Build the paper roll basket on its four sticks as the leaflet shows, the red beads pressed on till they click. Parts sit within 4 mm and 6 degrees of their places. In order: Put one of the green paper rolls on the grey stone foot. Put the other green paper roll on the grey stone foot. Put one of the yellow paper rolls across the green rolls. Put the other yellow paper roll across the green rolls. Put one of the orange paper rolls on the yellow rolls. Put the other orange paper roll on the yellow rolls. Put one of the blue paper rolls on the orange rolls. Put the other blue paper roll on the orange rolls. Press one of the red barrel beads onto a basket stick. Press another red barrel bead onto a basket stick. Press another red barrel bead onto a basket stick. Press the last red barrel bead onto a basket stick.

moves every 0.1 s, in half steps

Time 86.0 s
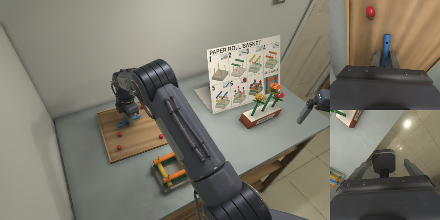C547 R630631363500600500596500472110e647541293 L465683407500600500561500421025e496580349

L502498496500500500496
hold
L501498498502500501496
hold
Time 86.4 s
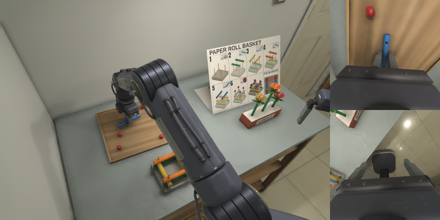C547 R630631363500600500596500472110e647541293 L465683407499600500561501421017e496580349

L501498498500500500496
hold
L502498496500500500496
hold
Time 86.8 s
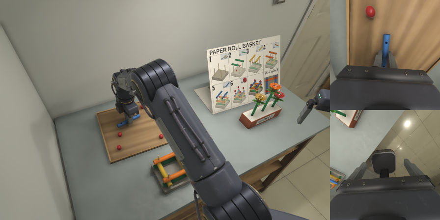C547 R630631363500600500596500472110e647541293 L465683406500600500561500421015e496580349

L501496498500500500496
L501496498
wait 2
L501498498
hold
L501490498
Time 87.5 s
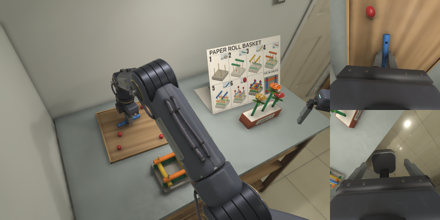C547 R630631363500600500596500472110e647541293 L465683407500600500561500421015e496580349

L502476496
L505458491500498500500
L511442479500492500500
L521438466500480500500
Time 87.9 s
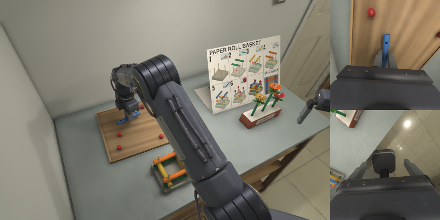C547 R630631363500600500596500472110e647541293 L466676405500600500563500422015e497574346

L530446452500470500500
L534456444501464498500
L536464437501462498500
L539468435500462500500
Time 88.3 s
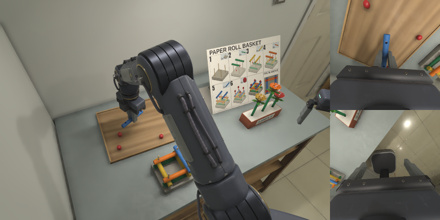C547 R630631363500600500596500472110e647541293 L472666394500600501580501440015e502561337

L539472435498462499500
L540474433498462499500
L540478433500462500500
L538480432500462500500
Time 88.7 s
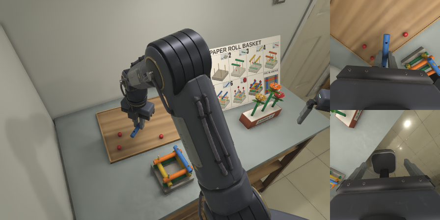C547 R630631363500600500596500472110e647541293 L481661380500600501594501465015e507551326

L538480432498462499500
L541482431498462499500
L540484433500462500500
L538486432500462500500
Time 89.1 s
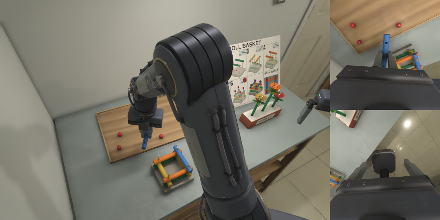C547 R630631363500600500596500472110e647541293 L489658366499600500600501492015e511544314

L541488431498462499500
L541492431498462499500
L541494431500462500500
L538498432500462500500
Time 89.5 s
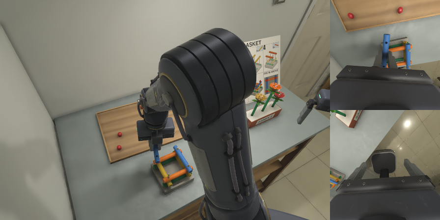C547 R630631363500600500596500472110e647541293 L497656352500600500598500521015e513540301

L536504437500462500500
L530510448500466500500
L519512469501476498500
L510510485499484497500
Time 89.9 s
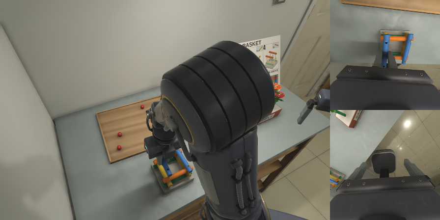C547 R630631363500600500596500472110e647541293 L503658342500600501590500543015e514539293

hold
hold
hold
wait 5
L501502498501500503500
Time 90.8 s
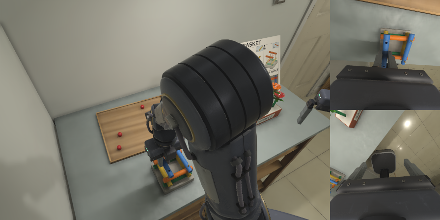C547 R630631363500600500596500472110e647541293 L504659341500600500589500546015e514539293

L500506500498500504500
L500508500
L499508497
L500510496
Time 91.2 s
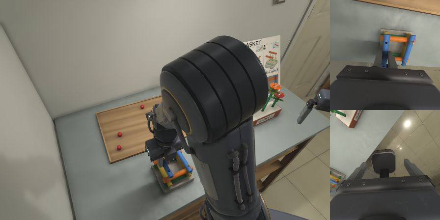C547 R630632363500600500596500472110e647541293 L503660342499600499589501546015e513539296

L502514496
L501522498
L501528498
L501522498
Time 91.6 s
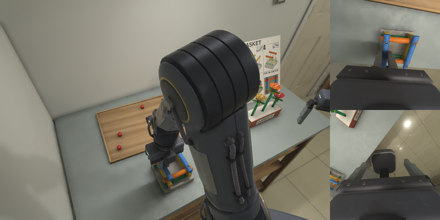C547 R630631363500600500596500472110e647541293 L503665341499600499589501546015e513540302

L501514498
L501506498502498501500
hold
hold
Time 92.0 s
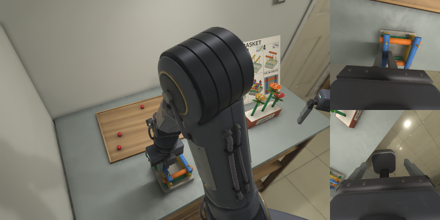C547 R630631363500600500596500472110e647541293 L504667341499600499588502547015e513540304

hold
L501500498500500500516
hold
hold
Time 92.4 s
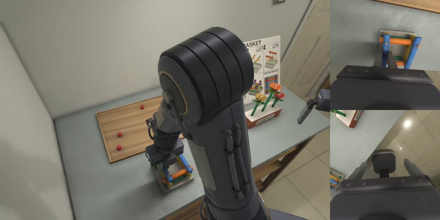C547 R630631363500600500596500472110e647541293 L504667341499600499588502547015e513540304

hold
hold
hold
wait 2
L499484497
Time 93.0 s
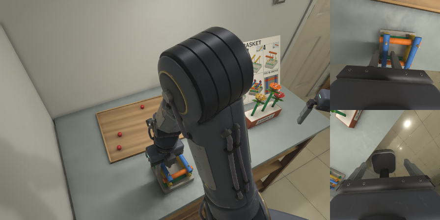C547 R630631363500600500596500472110e647541293 L504667341499600499588502547031e513540304

L498468499
L484450509
L465444522
L442462537
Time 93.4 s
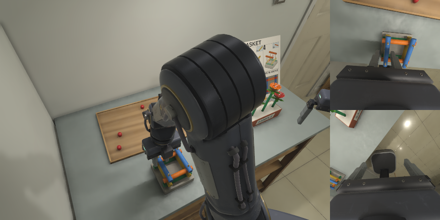C547 R630631363500600500596500472110e647541293 L500658344499600499588501547031e513539296

L425486548
L415506554
L415514554
L416522553503500499500
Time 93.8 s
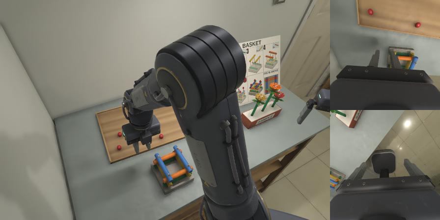C547 R630632363500600500596500472110e647541293 L483658355499600499588501547031e511542310

L418528552
L422536549
L426540547
L442542537
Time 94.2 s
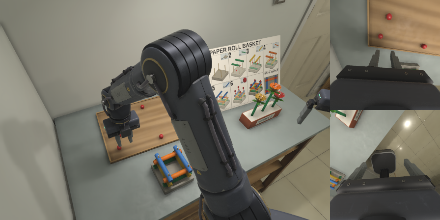C547 R630631363500600500596500472110e647541293 L466666366500600500588500547031e505552326

L458544528
L476534515
L490524506
hold
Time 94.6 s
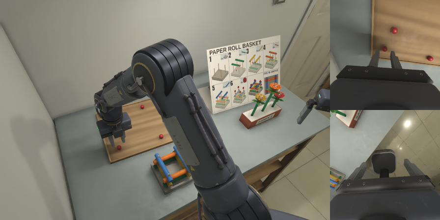C547 R630631363500600500596500472110e647541293 L459674370500600500588500547031e500559333

hold
L502498496
hold
hold
hold
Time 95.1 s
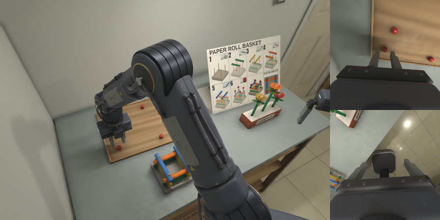C547 R630631363500600500596500472110e647541293 L459674370500600500588500547031e500559333

L501510498
L501524498
L499532497
L500534496
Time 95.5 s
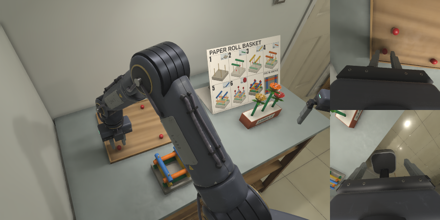C547 R630631363500600500596500472110e647541293 L459679370500600500588500547031e499562335

L502526496
L503516499
hold
hold
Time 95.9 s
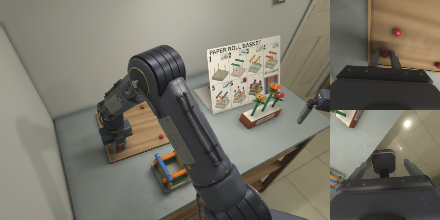C547 R630631363500600500596500472110e647541293 L459683370500600500588500547031e497564337

hold
L502498496500502500469
hold
L501498498
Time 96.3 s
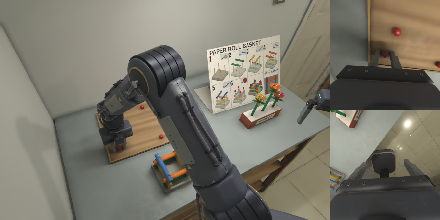C547 R630631363500600500596500472110e647541293 L459683370500600500589500546024e497564337

hold
hold
hold
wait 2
L501482498
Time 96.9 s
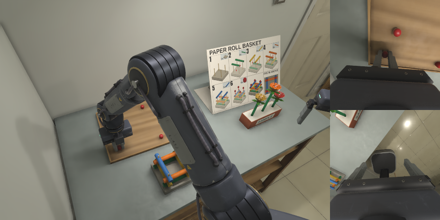C547 R630631363500600500596500472110e647541293 L459683370500600500589500546017e497564337

L506462494
L524442481
L547434464
L563436450
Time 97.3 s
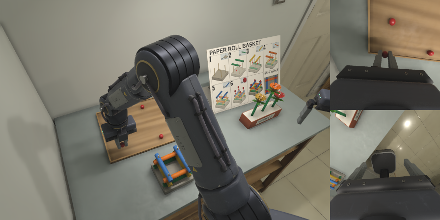C547 R630631363500600500596500472110e647541293 L466671365499600500589501546017e502555330

L575442440
L579450436
L579454436
L582458435
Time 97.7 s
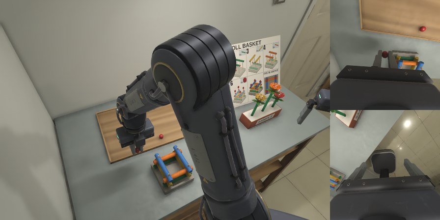C547 R630631363500600500596500472110e647541293 L482661353499600500589501546017e510543313

L586460432
L586464432
L583470433
L575480440
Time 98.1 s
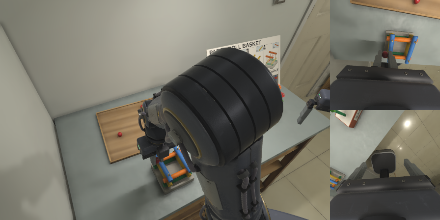C547 R630631363500600500596500472110e647541293 L500654339499600500589501546017e514538289

L563490450
L544502464
L524510481
L511508492501498498500
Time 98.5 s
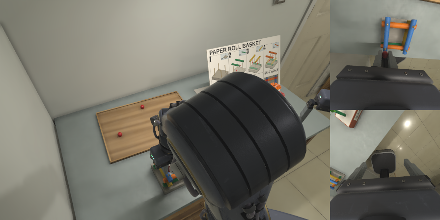C547 R630631363500600500596500472110e647541293 L508655333500600500589500546017e515539280

hold
hold
hold
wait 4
L501506498
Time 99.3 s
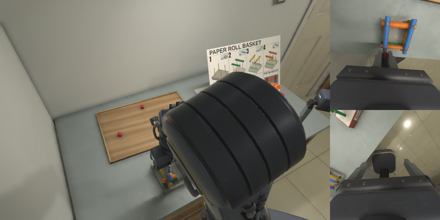C547 R630631363500600500596500472110e647541293 L508655333500600500588500547017e515539280

L501512498
L502516496
L502518496
L499516497
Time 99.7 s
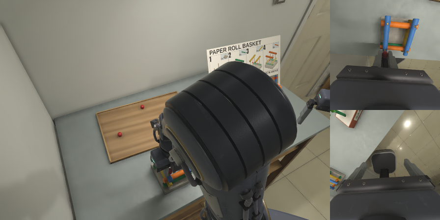C547 R630631363500600500596500472110e647541293 L508658333500600500589500547017e515538284

L499514497
L501512498
L501510498
L501512498
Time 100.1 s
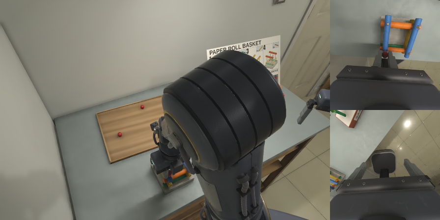C547 R630631363500600500596500472110e647541293 L508661333500600500588500547017e514538288

L502514496
L501514498
L502514496
L502518496
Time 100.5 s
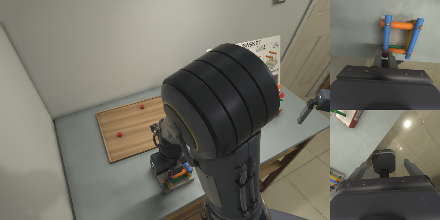C547 R630631363500600500596500472110e647541293 L508663333500600501588500547017e514538291

L502522496
hold
hold
hold
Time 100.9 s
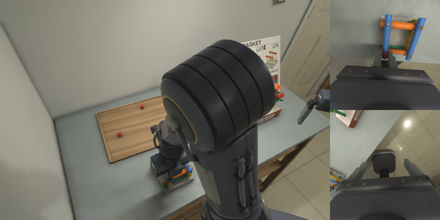C547 R630632363500600500596500472110e647541293 L508665333500600501588500547017e514539293

L501506498
L501502498
L501496498
L501492498
hold
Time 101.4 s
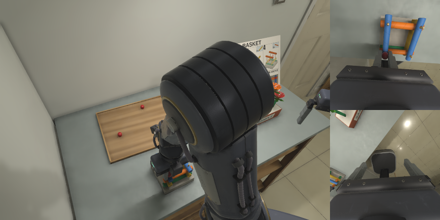C547 R630632363500600500596500472110e647541293 L508665333500600500588500547017e514539293

hold
L500494496500502500500
hold
hold
hold
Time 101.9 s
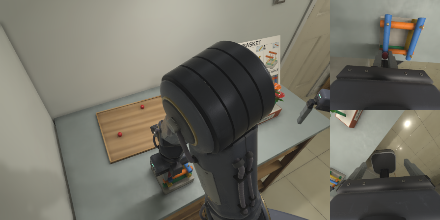C547 R630631363500600500596500472110e647541293 L508664333500600500589500546017e514539292

L501498498
L501502498500500500514
hold
hold
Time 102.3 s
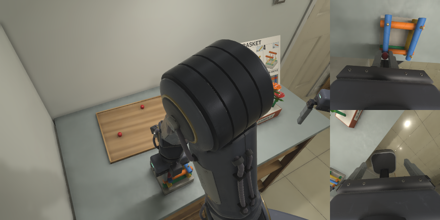C547 R630631363500600500596500472110e647541293 L508665333500600500589500546026e514539293

hold
hold
hold
L501482498
L497464501
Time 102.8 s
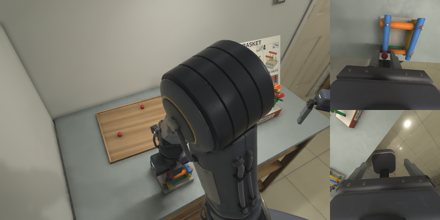C547 R630632363500600500596500472110e647541293 L508664333500600500589500546031e514538291

L482450517
L463446539
L444464563
L430488576
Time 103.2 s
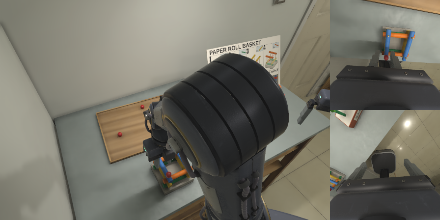C547 R630631363500600500596500472110e647541293 L501654341500600500589500546031e514538288

L424508580
L424516580
L424520580
L424524580
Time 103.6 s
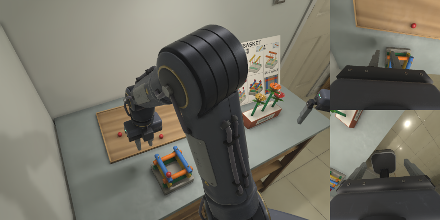C547 R630631363500600500596500472110e647541293 L485657358500600499589500546031e512542311

L426528576e471544589
L427532577
L429536573
L433540571
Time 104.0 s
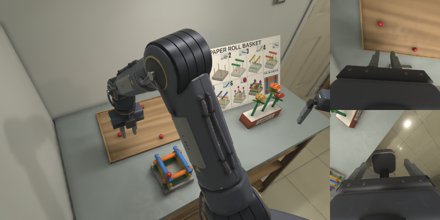C547 R630631363500600500596500472110e647541293 L469664375501600499589500546031e505553329

L439542563
L450540551
L470532531
L485522515
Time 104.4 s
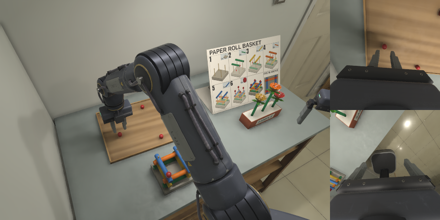C547 R630631363500600500596500472110e647541293 L458673386501600499589500546031e499565340

L495510504
hold
hold
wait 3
L502496496
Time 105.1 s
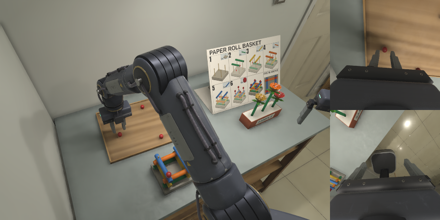C547 R630631363500600500596500472110e647541293 L458674387500600500589500546031e499567341

hold
hold
hold
L502510496
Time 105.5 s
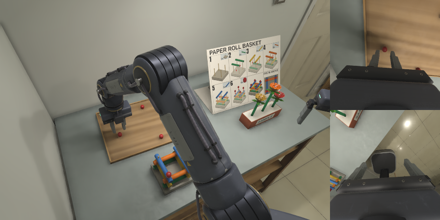C547 R630631363500600500596500472110e647541293 L458674387500600500589500546031e499567341

L502522496
L501532498
L501534498
L501528498
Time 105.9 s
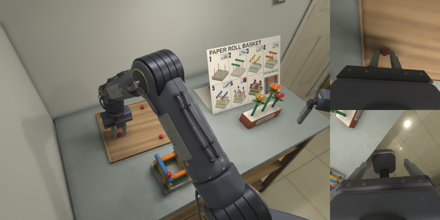C547 R630631363500600500596500472110e647541293 L458681387500600500589500546031e498570343

L501516498
L501506498
hold
hold
L502498496502500501469
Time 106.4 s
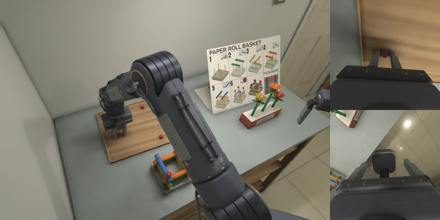C547 R630631363500600500596500472110e647541293 L458683387500600500589500546031e497571344

hold
hold
hold
hold
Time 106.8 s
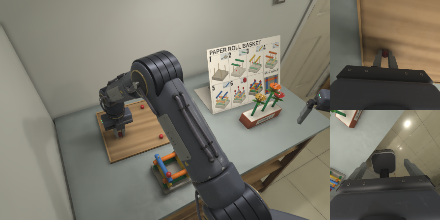C547 R630631363500600500596500472110e647541293 L458683386500600500589500546017e497571344

hold
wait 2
L501482498
L505466496
L518446483
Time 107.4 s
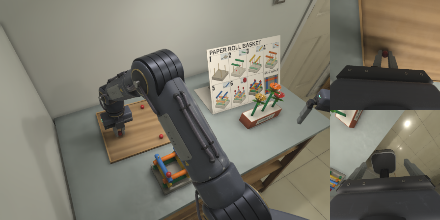C547 R630631363500600500596500472110e647541293 L458680386500600500589500546017e498569342

L536434467
L552432453
L565438442
L570448435
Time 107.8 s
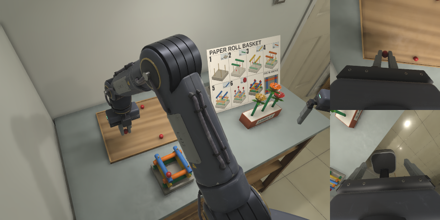C547 R630631363500600500596500472110e647541293 L468667378499600501589500546017e505555332

L570454435
L574456433
L575458431
L575462431
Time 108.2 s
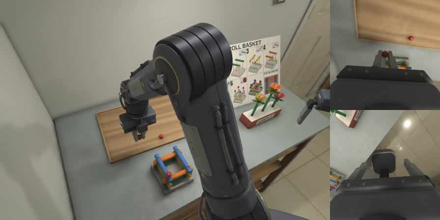C547 R630631363500600500596500472110e647541293 L483657364499600501589500546017e511543315

L571468434
L565480442
L556492450
L536502467
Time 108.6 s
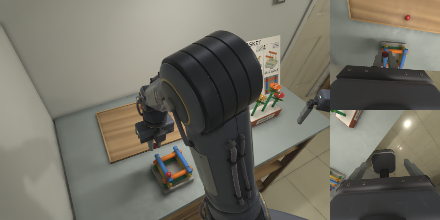C547 R630631363500600500596500472110e647541293 L497653352499600501589500546017e513539298

L522508480
L509508491
hold
hold
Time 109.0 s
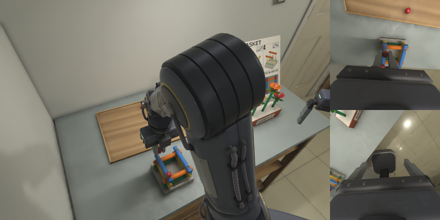C547 R630632363500600500596500472110e647541294 L499655350500600500589500546017e513539297

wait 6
L499500497
hold
L501498498
hold
L501500498500498500500
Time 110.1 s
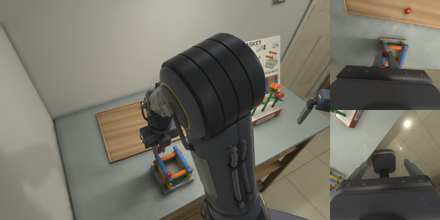C547 R630631363500600500596500472110e647541293 L499655350500600500589500546017e513539297

L499508493
L499514493
L501516494
L500518496
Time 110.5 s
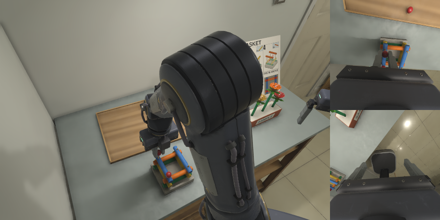C547 R630631363500600500596500472110e647541293 L499657349500600500588500547017e513539300

L499516497
L501512498
L501510498
L501512498
